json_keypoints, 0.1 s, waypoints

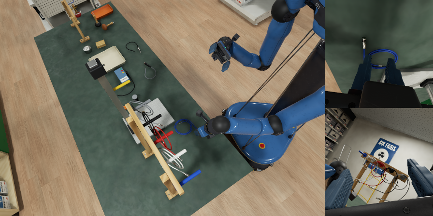R 439 -137 375, 58 70 42, 35 -67 65, 94. L 607 50 88, 25 -33 -91, 96 19 19, 27. Camera 813 390 1091, -6 -48 -87, -93 34 -12
{"right": {"points": [370.1, -220.9, 325.0, 419.2, -98.1, 337.8, 459.5, -174.9, 411.8]}, "left": {"points": [577.5, 90.5, 197.6, 629.6, 54.8, 92.9, 584.7, 46.1, 83.9]}}

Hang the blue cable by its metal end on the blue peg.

{"right": {"points": [370.0, -220.3, 324.2, 419.7, -97.9, 338.8, 459.4, -175.9, 411.9]}, "left": {"points": [582.2, 78.0, 176.2, 615.8, 37.9, 65.7, 570.3, 27.8, 65.3]}}
